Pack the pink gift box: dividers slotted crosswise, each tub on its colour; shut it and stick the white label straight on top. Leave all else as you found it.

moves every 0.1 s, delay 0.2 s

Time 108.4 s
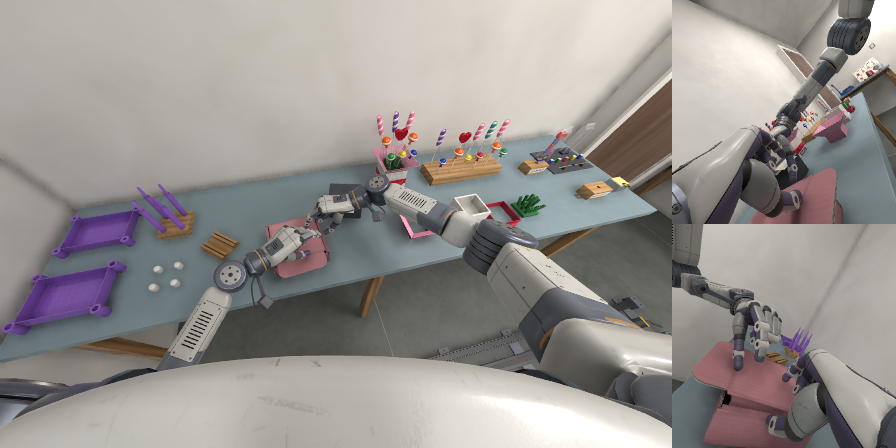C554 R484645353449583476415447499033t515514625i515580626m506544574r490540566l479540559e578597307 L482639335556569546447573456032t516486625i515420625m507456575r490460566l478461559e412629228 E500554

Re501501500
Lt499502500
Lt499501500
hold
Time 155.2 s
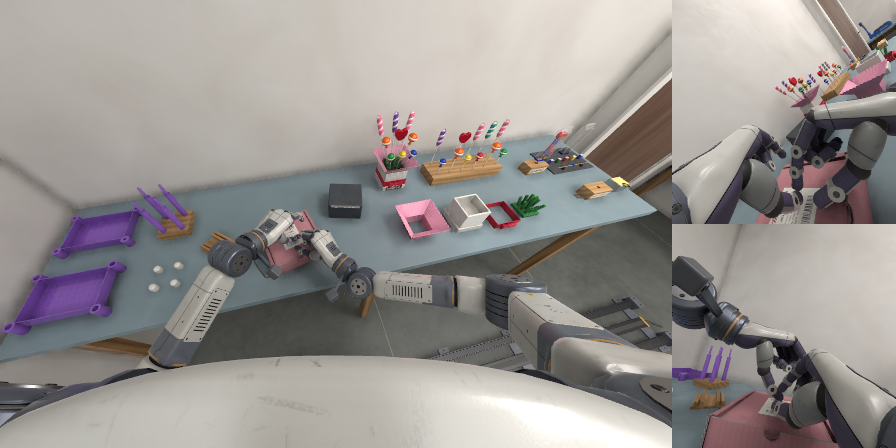C554 R470644338418545534483422561005t515533625i516561626m507544574r490540566l478539559e588613287 L468640349528584546456554429033t515487625i515421626m507456575r490460566l478461559e409629238 E500554

R510492505t500478500i499523500e510492503 L488493493
R521486510t500473500i499527500e519486504 L477488486
R529481513t500481499i500519499e526481503 L468483480i500497499
R538475517t500490499e533476502 L458478475
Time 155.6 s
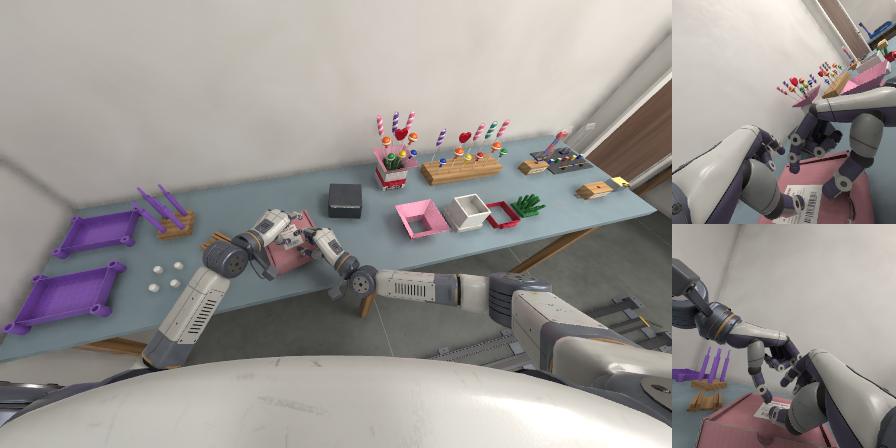C554 R472642339418545534483422561026t515519625i515576626m507544574r490540566l478539559e589612287 L466639347528584546456554429044t515494625i515412626m507456575r490460566l478461559e407628237 E500554

R543471519e536471500 L453475472
R547469520e537468499 L449473470e449452467
R546469520e535467497 L450473470
R542472518e530469497 L455475472
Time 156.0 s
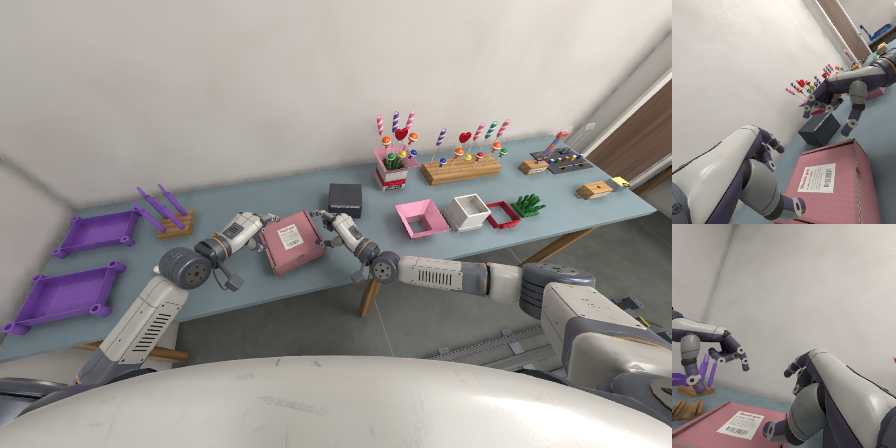C554 R487632346418545534483422561047t515505624i515589625m507544574r490540566l478539559e601604288 L450630338528584546456554429047t515496625i515411625m507456575r490460566l478461559e392618228 E500554

R536476517 L461479477
R527483512 L471484483
R518489509 L480490489
R509494504 L490495495
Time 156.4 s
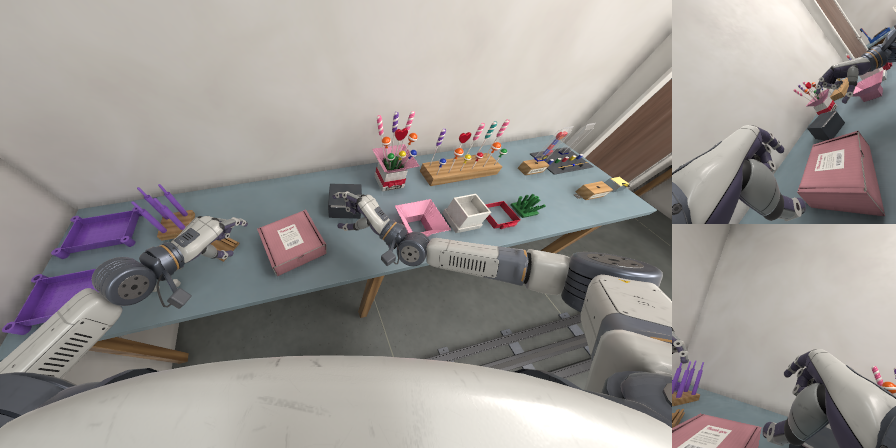C554 R502622353418545534483422561047t515504624i515589625m507544574r490540566l478539559e613592287 L433621328529584546455554429047t515496625i515411625m507456575r490460566l478461559e375596216 E500554

hold
R500500500
hold
hold
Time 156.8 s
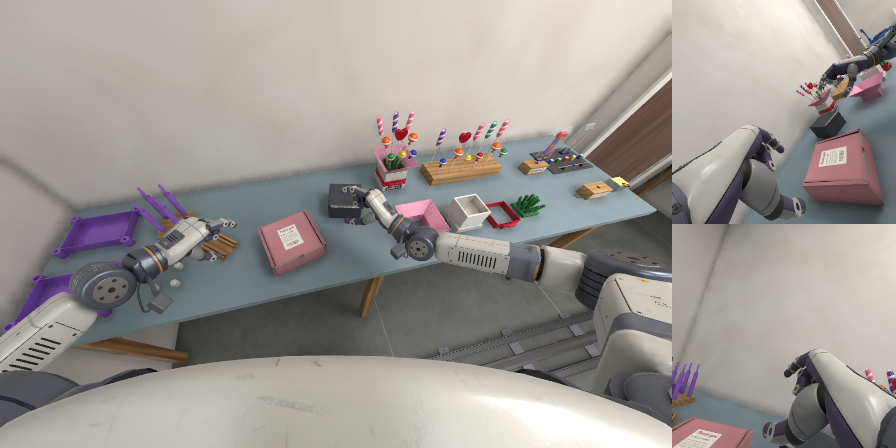C554 R506620354418545534483422561047t515504624i515589625m507544574r490540566l478539559e616588287 L429619325529584546456554429047t515496625i515411625m507456575r490460566l478461559e371587212 E500554

hold
hold
hold
hold
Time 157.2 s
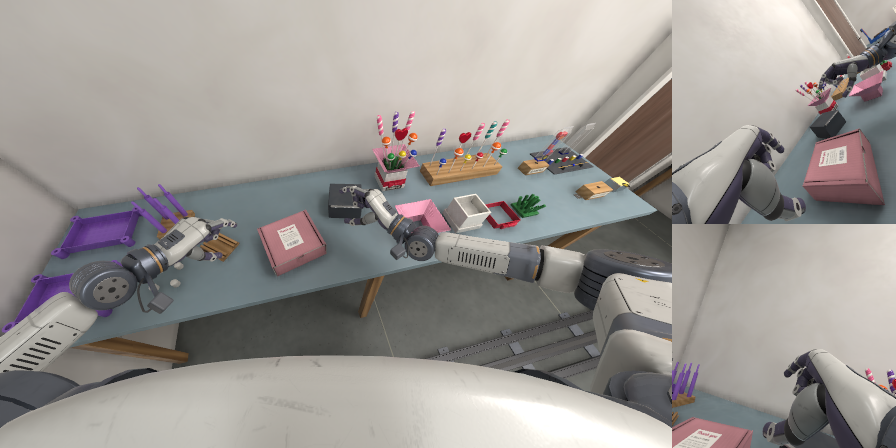C554 R506620354418545534483422561047t515504624i515589625m507544574r490540566l478539559e616589287 L429619326528584546455554429047t515496625i515411625m507456575r490460566l478461559e371587212 E500554

hold
hold
